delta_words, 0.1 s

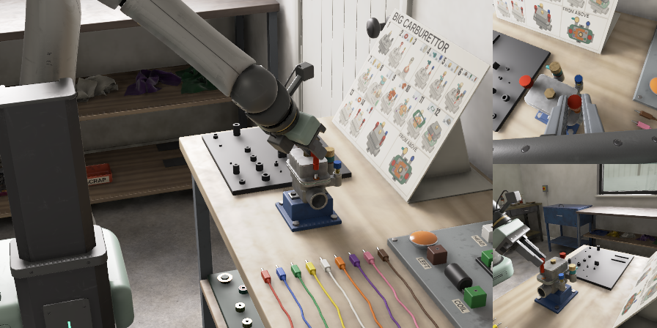R 101 638 1348, 48 73 49, 71 0 -70, 18. Camera 1649, -2 44 90, 100 3 0

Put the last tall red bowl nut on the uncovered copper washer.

R down 3 tipaway 0 close 3
